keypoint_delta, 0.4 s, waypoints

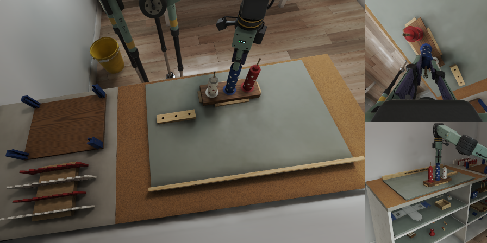R 149 477 418, 1 100 0, -40 0 -92, 20. Base. Camera 682, -7 92 40, 100 8 0

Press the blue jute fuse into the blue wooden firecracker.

R500506499497500494503500508
